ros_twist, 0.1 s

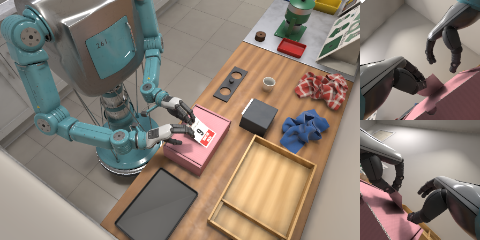R 549 -81 139, 60 57 -57, 43 37 82, 60, tips 15 10 125, 21 84 125, 4 84 125. L 515 -8 127, 89 0 -46, -46 -2 -89, 0, tips 15 -40 123, 21 -51 125, 5 -51 125. Base. Camera 827 -439 909, -36 43 -82, 78 63 -1

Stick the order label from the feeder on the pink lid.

right_twist: {linear: {x: 0.125, y: 0.207, z: 0.004}, angular: {x: -0.09, y: 0.17, z: 0.36}}
right_gripper: {position: 0.060}
right_thumb: {thumb_x: 0.000, thumb_y: 0.000, thumb_z: 0.000}
right_index: {index_x: 0.000, index_y: 0.000, index_z: 0.000}
right_middle: {middle_x: 0.000, middle_y: 0.000, middle_z: 0.000}
left_twist: {linear: {x: -0.020, y: -0.001, z: -0.067}, angular: {x: -0.11, y: 0.26, z: 0.05}}
left_gripper: {position: 0.000}
left_thumb: {thumb_x: 0.000, thumb_y: 0.000, thumb_z: 0.000}
left_index: {index_x: 0.000, index_y: 0.000, index_z: 0.000}
left_middle: {middle_x: 0.000, middle_y: 0.000, middle_z: 0.000}
cmd_vel: {linear: {x: 0.000, y: 0.000}, angular: {z: 0.00}}
